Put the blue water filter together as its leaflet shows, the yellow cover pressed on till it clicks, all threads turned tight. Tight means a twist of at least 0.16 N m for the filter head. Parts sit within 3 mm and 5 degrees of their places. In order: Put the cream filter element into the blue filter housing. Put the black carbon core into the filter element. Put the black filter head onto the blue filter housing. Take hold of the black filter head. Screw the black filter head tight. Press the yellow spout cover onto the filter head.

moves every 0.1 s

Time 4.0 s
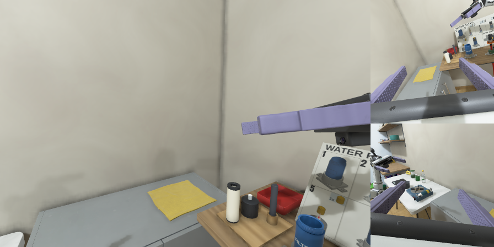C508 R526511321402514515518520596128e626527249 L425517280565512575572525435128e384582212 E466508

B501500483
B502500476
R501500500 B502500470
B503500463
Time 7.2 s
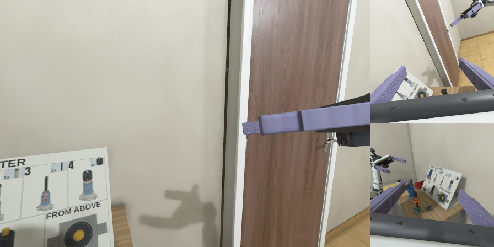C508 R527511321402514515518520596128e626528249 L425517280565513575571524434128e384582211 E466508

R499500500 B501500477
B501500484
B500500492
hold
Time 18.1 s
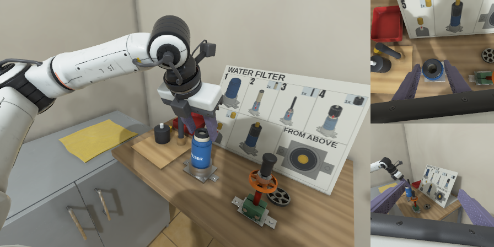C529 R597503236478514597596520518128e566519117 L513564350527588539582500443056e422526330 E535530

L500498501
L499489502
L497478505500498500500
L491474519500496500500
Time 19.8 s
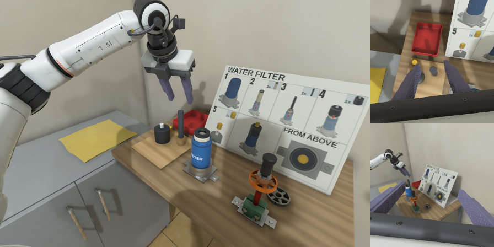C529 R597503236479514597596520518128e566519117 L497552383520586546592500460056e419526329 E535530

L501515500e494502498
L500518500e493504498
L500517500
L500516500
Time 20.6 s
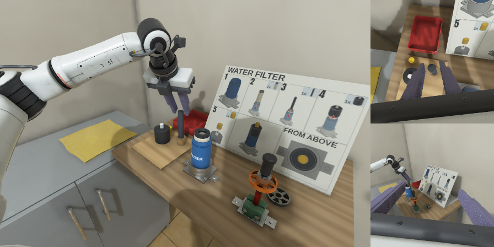C529 R597503236478514597596520518128e566519117 L497563383520586546592500460035e416529329 E535530

hold
L500500500500500500465
hold
hold
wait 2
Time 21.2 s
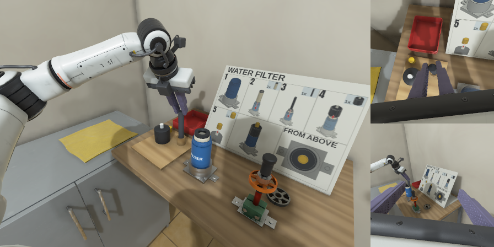C529 R597503236478514597596520518128e566519117 L497563383520586546592500460019e416529329 E535530

hold
L500498500
L500488500
L500476500
L501463500500501500500
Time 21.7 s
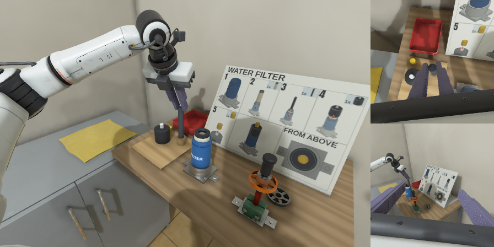C529 R597503236478514597596520518128e566519117 L497559383520586546592500460019e417528329 E535530

L501454499
L503449494500503500500
L505449489501505500500
L509454480501507500500e512476496
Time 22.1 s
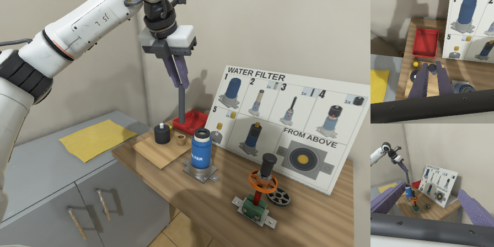C529 R597503236479514597596520518128e566519117 L498537381523586545590500456019e424519329 E535530

L514461471500507500500
L519476462500507500500
L522489456500507500500
L522498454500507500500
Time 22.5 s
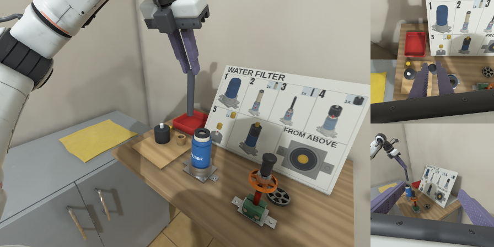C529 R597503236479514597596520518128e566519117 L506525365527586543584500446019e428512328 E535530

L520501457499505500500
L515503468499503500500
L510505480
L504504491
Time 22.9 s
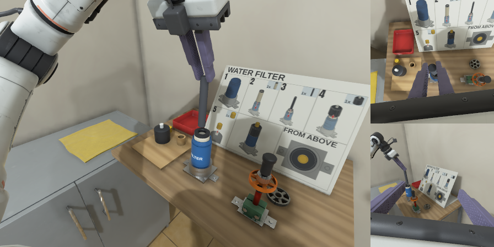C529 R597503236478514597596520518128e566519117 L512526351529586541582500442019e430510328 E535530

hold
hold
hold
L499504500
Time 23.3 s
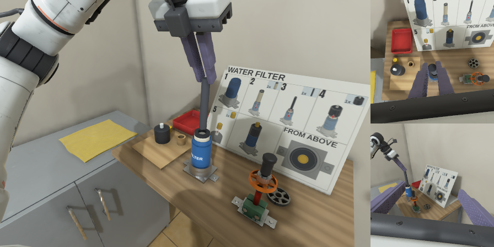C529 R597503236478514597596520518128e566519117 L513527350530586541581500442019e431511328 E535530

L499509499
L499511499
L500512500
L500518500
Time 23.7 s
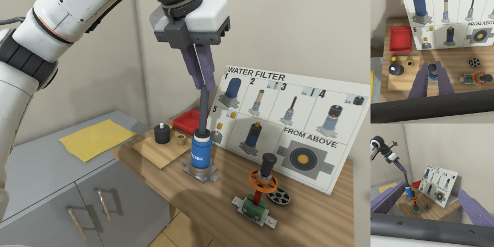C529 R597503236478514597596520518128e566519117 L512532350530586541581500442019e429513328 E535530

L500525500
L500530500
L500533500e490514502
L500534500e489513501
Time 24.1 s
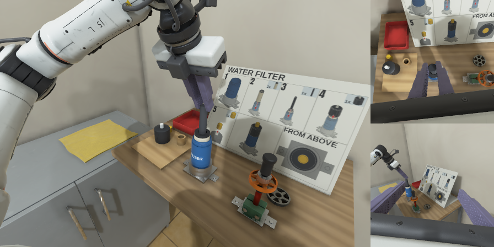C529 R597503236478514597596520518128e566519117 L512545350530586541581500442019e425519329 E535530

L500534500e491513501
L500531500e493512501
L500525500
L500517500
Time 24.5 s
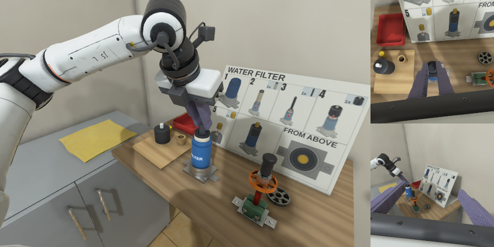C529 R597503236478514597596520518128e566519117 L512558350530586541581500442019e422524330 E535530

L500511499
L500505500
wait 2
L500500500500500500540
L500500500500500500540
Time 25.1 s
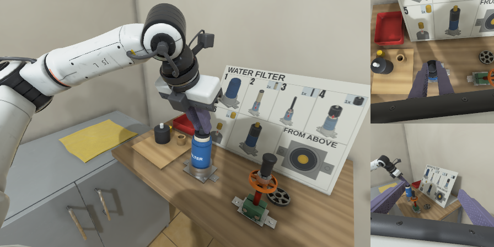C529 R597503236478514597596520518128e566519117 L512560350530586541581499442019e421525330 E535530

L500500500500500500540
L500500500500500500540
L500500500500500500540
L500500500500500500540
L500500500500500500540
L500500500500500500540
L500500500500500500536
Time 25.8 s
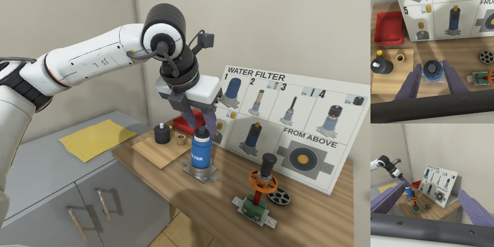C529 R597503236478514597596520518128e566519117 L512560350530586541581499442059e421525330 E535530

hold
hold
hold
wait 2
L499495501500499501500
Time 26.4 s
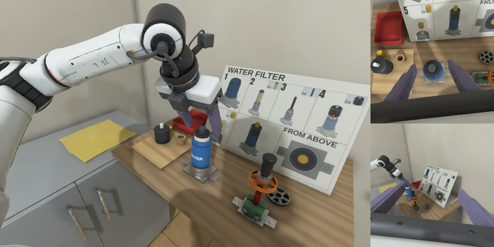C529 R597503236478514597596520518128e566519117 L512560350530586541581499442075e421525330 E535530

L497487504499497501500
L489483513497491502500
L477487526494483503500
L470494533491477504500
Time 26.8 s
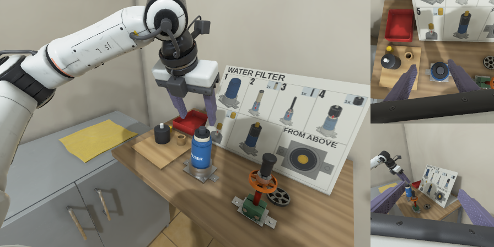C529 R597503236479514597596520518128e566519117 L507554356521589540589499454075e423523330 E535530

L468498534489473504500
L469500532489471503500e510492501
L472501530489471502500e509487499
L473502529489471501500e509485498
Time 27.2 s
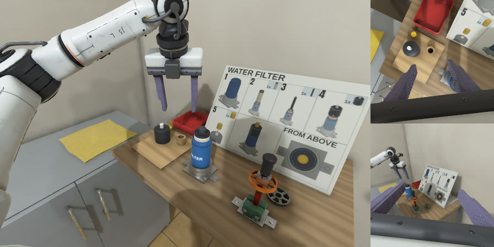C529 R597503236479514597596520518128e566519117 L494554370503596528600499494075e427519330 E535530

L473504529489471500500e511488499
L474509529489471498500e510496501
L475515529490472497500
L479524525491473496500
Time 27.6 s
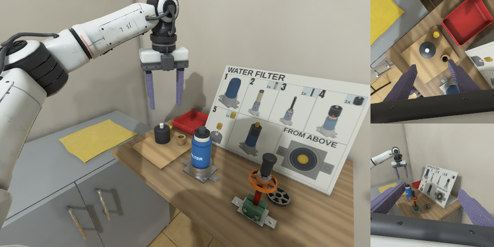C529 R597503236479514597596520518128e566519117 L483558383496599510593500537075e431517330 E535530

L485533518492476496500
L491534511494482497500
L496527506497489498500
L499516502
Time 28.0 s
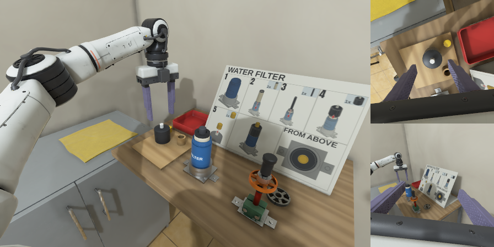C529 R597503236479514597596520518128e566519117 L478571388500600499579501562075e432523332 E535530

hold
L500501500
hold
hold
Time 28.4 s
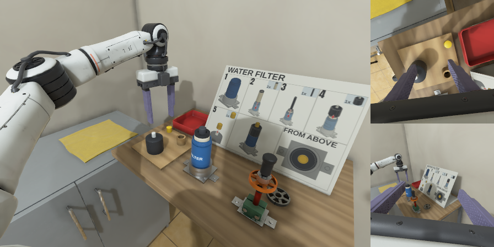C529 R597503236478514597596520518128e566519117 L478572388500600500579500562075e432524332 E535530

L497500490
L493501478
L490502467
L489506463
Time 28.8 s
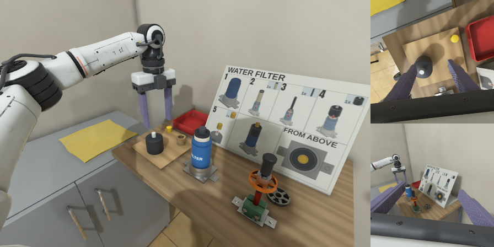C529 R597503236478514597596520518128e566519117 L476573380500600501579500562075e423525330 E535530

L492520474
L497533489
L500534498
L500527500
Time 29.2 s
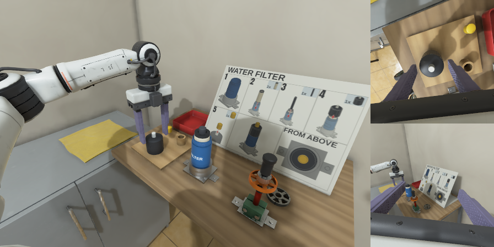C529 R597503236478514597596520518128e566519117 L474584373500600500579500562075e415530328 E535530

L500520500
L500516500
L500509500
hold
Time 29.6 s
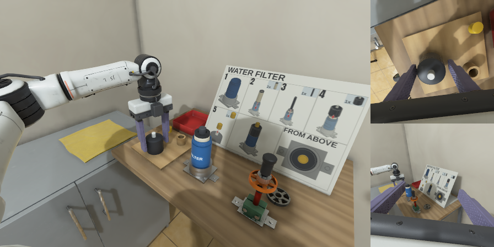C529 R597503236478514597596520518128e566519117 L474591373500600500579500562075e414533328 E535530

hold
L500500500500499499480
hold
L500500500500500500500
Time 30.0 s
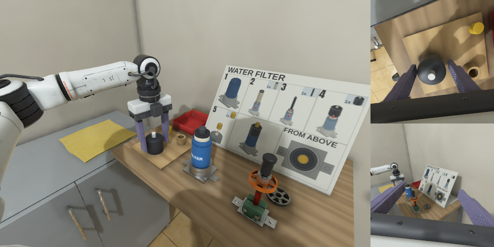C529 R597503236478514597596520518128e566519117 L474591373501600500578500562075e414533328 E535530

hold
hold
hold
L500498500
L500489500
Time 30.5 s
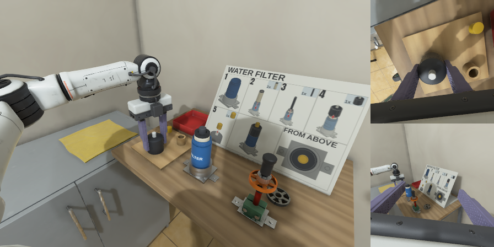C529 R597503236478514597596520518128e566519117 L474591373500600500578500562059e414533328 E535530

L500477500
L501464499e505486500
L503454498500499500500e508481500
L507450496500495500500e512480501
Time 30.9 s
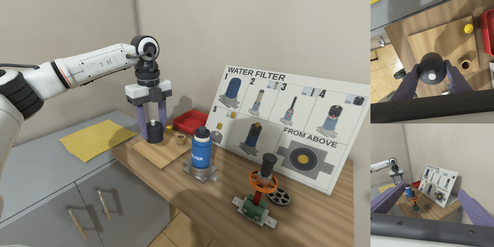C529 R597503236479514597596520518128e566519117 L474576373501600500578499563059e416527328 E535530

L510450494500491501500e517479502
L516453490500489501500e520475501
L522458486500488500500e520468497
L531468481500487500500e521465494
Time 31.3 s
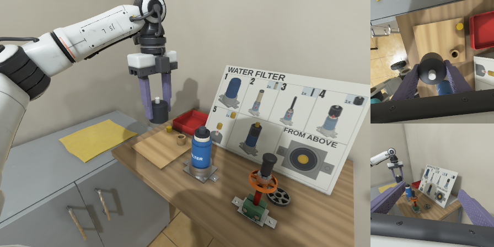C529 R597503236479514597596520518128e566519117 L481556368500600500567500574059e424516328 E535530

L538478477500486500500e523470494
L542489474499486500500e524480497
L543497473499487499500
L541501474500489499500
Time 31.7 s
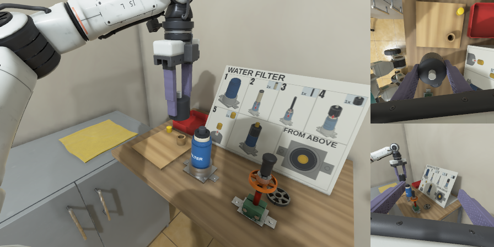C529 R597503236479514597596520518128e566519117 L498550357500600500550500586059e434506326 E535530

L538502476500492500500
L529503482499495500500
L519504489
L508503496
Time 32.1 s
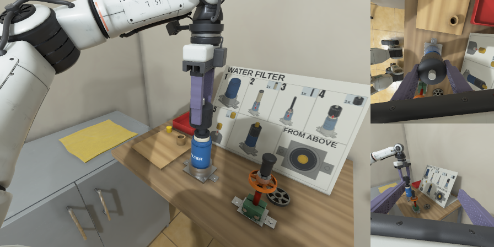C529 R597503236479514597596520518128e565519117 L511552349500600500543500590059e443504326 E535530

L502501499
hold
hold
L500506500
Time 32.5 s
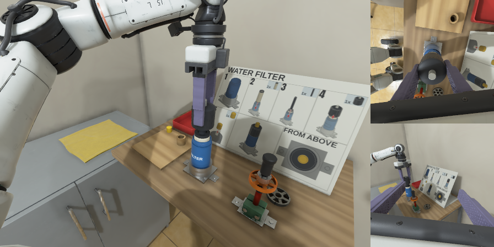C529 R597503236479514597596520518128e566519117 L512552349500600500543500590059e443505327 E535530

L500512501
L500517501
L500518500
L500516500
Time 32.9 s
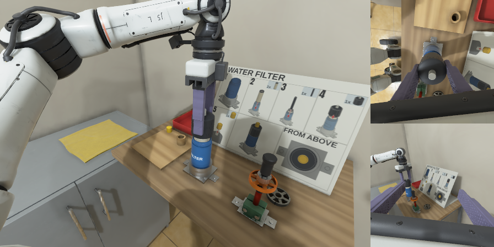C529 R597503236478514597596520518128e566519117 L512559349500600500543500590059e442507328 E535530

L500513500
L500510500
L500508500
L500505500
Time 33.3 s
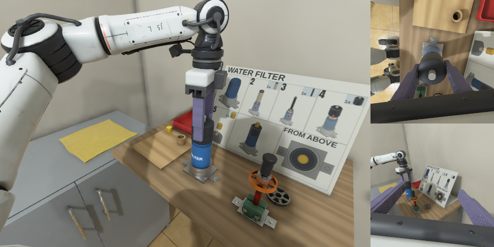C529 R597503236478514597596520518128e566519117 L512563349500600500543500590059e441509329 E535530

hold
hold
L500502500501522500500
L500502500501544500500e499503501
L500502500500552500500
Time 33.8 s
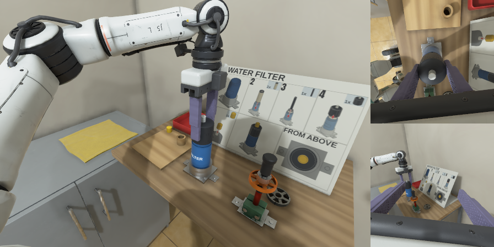C529 R597503236478514597596520518128e566519117 L512563349500600500569500572059e441510329 E535530

L500502501500552500500
L500502501500552500500
L500502501501553500500
L500502501501553500500
